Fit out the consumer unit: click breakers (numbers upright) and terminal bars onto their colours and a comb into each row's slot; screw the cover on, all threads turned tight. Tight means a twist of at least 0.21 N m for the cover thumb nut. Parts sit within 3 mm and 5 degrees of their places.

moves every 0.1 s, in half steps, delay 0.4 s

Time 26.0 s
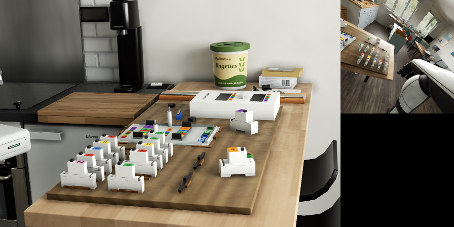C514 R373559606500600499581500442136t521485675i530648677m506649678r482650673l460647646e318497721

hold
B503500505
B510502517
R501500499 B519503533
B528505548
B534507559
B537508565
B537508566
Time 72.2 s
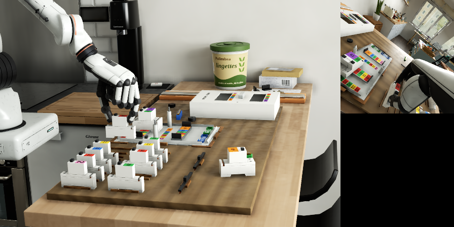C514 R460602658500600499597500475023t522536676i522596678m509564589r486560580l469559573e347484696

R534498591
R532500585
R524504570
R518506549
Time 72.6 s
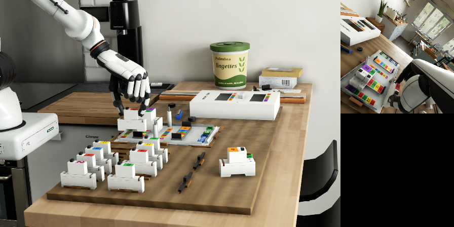C514 R467602674500600499597500475023t522536676i522596678m509564589r485560580l469559573e347483694

R507504523
hold
hold
hold
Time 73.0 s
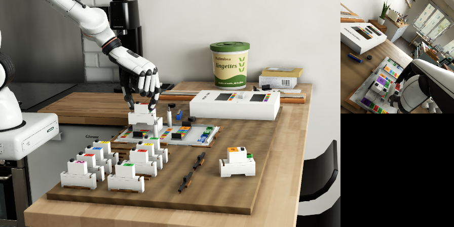C514 R473602691500600499597500475023t522536676i522596678m509564589r485560580l469559573e352483692

hold
hold
R499498496
hold
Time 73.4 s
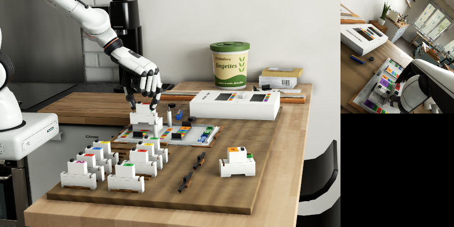C514 R474603693500600500597500475023t522536676i522596678m509564589r485560580l469559573e354483692

R497498497
hold
hold
R500512503501500501500
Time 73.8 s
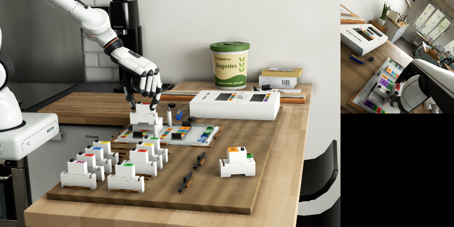C514 R474603692500600500597500475023t522536676i522596678m509564589r485560580l469559573e354483692

R500528506501502501500
R500536503501502501500
R497532500
R496532498
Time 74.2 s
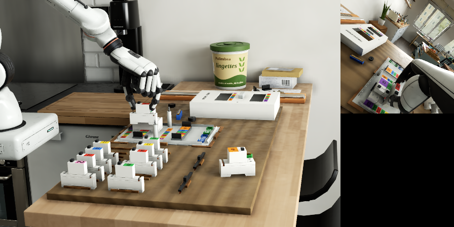C514 R474603692500600500597500475023t522536676i522596678m509564589r485560580l469559573e354483692

R497528500501500499500
R496536498
R496544498
R496536498
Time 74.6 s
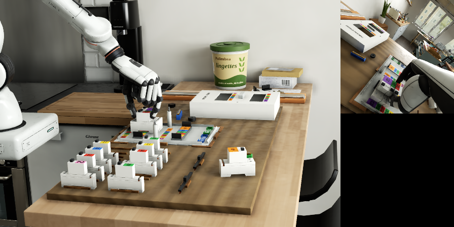C514 R474610693500600501597501474023t521536676i522596678m509564589r485560580l469559573e360483692

hold
hold
R493522495
R493510495
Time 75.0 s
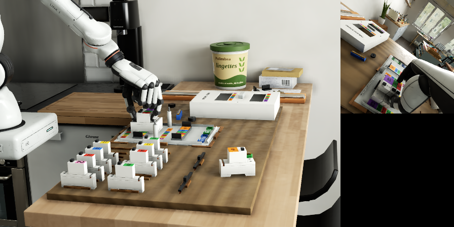C514 R475612693501600502597500474023t520535676i521595677m509564589r485560580l469559573e362483692

R494498497
R496490498
R496490498t502521495i503478494r500501499
hold
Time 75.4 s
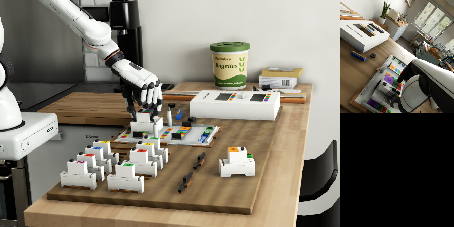C514 R475612693500600502597500474023t521535676i522595677m509564589r485560580l469559573e362483692

hold
hold
Rt501511498i501488498
Rt499500500i500499500
Rt500499500i500501500
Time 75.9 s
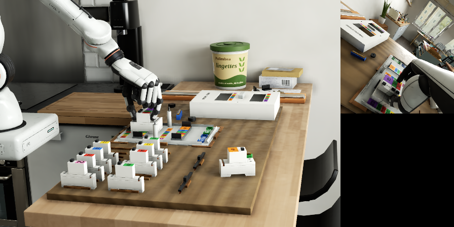C514 R474611693500600502597501474023t521536676i522596678m509564589r486561579l469559573e360483692

Rt500498500i500501500
Rt500498500i500501500
hold
R499500499i500500499
hold
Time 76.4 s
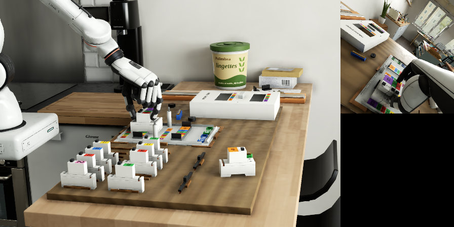C514 R474611693500600502597501474026t521534676i522599678m509564589r486561579l469559573e360483692

R500484497t500496500i500504499m500499502r500499502l500499502
R500458494i500506500m500499508l500500504
R501448469m500499508r500497508l500499505
R505462431i500502500m500500509r500498506l502496506
R510482401500500500500m500500508r500499504l501497507
